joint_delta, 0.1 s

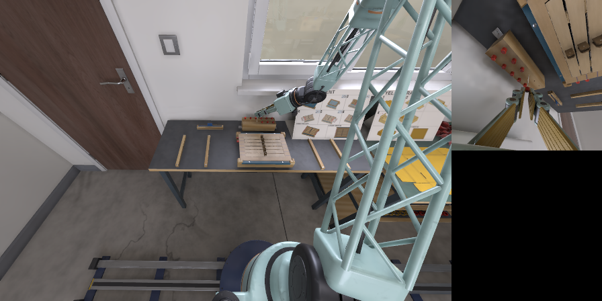R joints 16 39 118 90 40 34, 831 2 135, 46 54 -71, -76 65 0, 11. Torso joints 13. Base. Head 0 50. Camera 57 210 707, 64 0 -77, 0 -100 0

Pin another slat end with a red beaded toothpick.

R485471485410480593489 B500500500
